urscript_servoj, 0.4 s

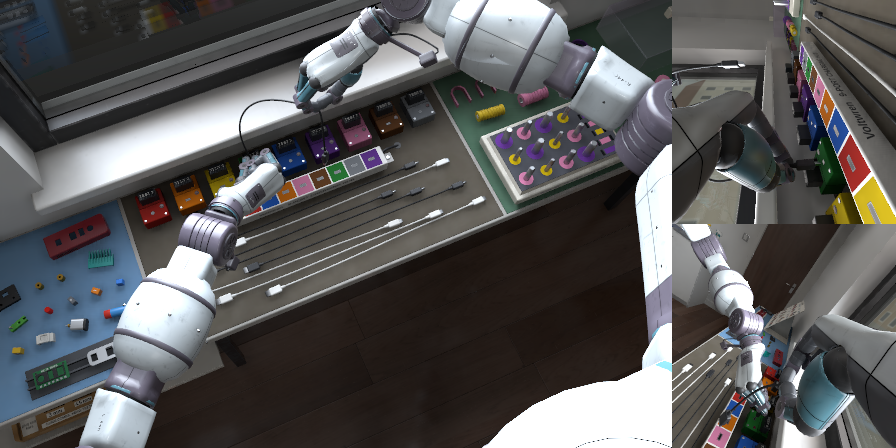R joints 83 38 -76 77 128 -62 -69, 742 -55 285, -2 34 -94, -4 94 34, 0, tips 23 49 134, 28 65 136, 9 56 79. L joints 48 39 -59 91 56 -13 -65, 786 72 89, 84 -9 -54, -2 98 -19, 0, tips 21 -46 154, 26 -62 154, 8 -55 83. Torso joints 557. Base. Camera 148 151 1299, 34 -14 -93, -39 -92 0
servoj([1.4469, 0.6580, -1.3295, 1.3357, 2.2314, -1.0820, -1.2035]) # right
rq_move(255) # right
set_thumb([0.023, 0.049, 0.134]) # right
set_index([0.028, 0.065, 0.136]) # right
set_middle([0.009, 0.056, 0.079]) # right
servoj([0.8293, 0.6742, -1.0279, 1.5862, 0.9852, -0.2294, -1.1300]) # left
rq_move(255) # left
set_thumb([0.021, -0.046, 0.154]) # left
set_index([0.026, -0.062, 0.154]) # left
set_middle([0.008, -0.055, 0.083]) # left
set_torso([0.557])
set_base([0.000, 0.000, 0.0000])

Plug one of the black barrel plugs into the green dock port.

servoj([1.4383, 0.6559, -1.3278, 1.3326, 2.2283, -1.0801, -1.2091]) # right
set_thumb([0.026, 0.061, 0.127]) # right
set_index([0.030, 0.054, 0.129]) # right
set_middle([0.009, 0.056, 0.078]) # right
servoj([0.8315, 0.6768, -1.0536, 1.5694, 1.0029, -0.1864, -1.1459]) # left
set_thumb([0.022, -0.054, 0.152]) # left
set_index([0.026, -0.058, 0.153]) # left
